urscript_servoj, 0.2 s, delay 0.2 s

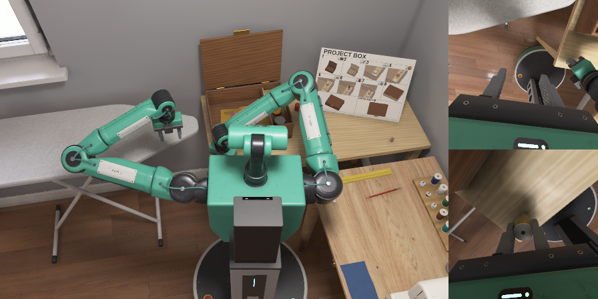R joints 109 -6 -110 113 -80 64 -42, 341 124 839, 0 0 -100, -42 -91 0, 29. L joints 125 78 -90 137 -59 107 -106, 327 330 1054, 0 -1 -100, 18 -98 1, 60. Torso joints 528. Base. Camera -711 64 2430, 58 3 -82, 2 -100 -3
servoj([1.8995, -0.0969, -1.9124, 1.9683, -1.3939, 1.1150, -0.7368]) # right
rq_move(188) # right
servoj([2.1789, 1.3607, -1.5703, 2.3991, -1.0337, 1.8602, -1.8460]) # left
rq_move(117) # left
set_torso([0.528])
set_base([0.000, 0.000, 0.0000])

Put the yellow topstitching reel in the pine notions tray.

servoj([1.9684, 0.0485, -1.8188, 1.9812, -1.2821, 1.2218, -0.8972]) # right
rq_move(202) # right
servoj([2.1789, 1.3593, -1.5703, 2.3989, -1.0336, 1.8599, -1.8452]) # left
set_base([0.000, 0.000, 0.0003])
